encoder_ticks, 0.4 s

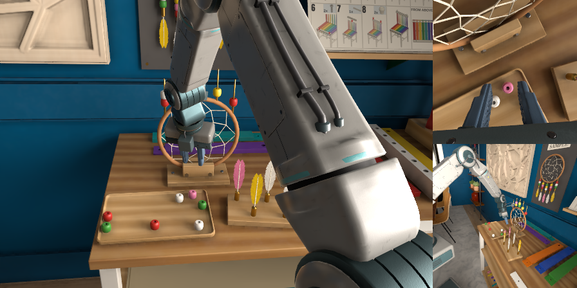R joints 6 44 -9 97 -13 24 48, 638 -167 123, 22 -25 -94, -74 -67 0, 30. Torso joints 526. Base. Camera -22 242 590, 71 -52 -48, -56 -82 5
2111,2547,1947,3154,1900,2322,2595,30,526,0,0,2048

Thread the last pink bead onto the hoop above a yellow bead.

2067,2621,1904,3163,1910,2250,2661,30,526,0,0,2048
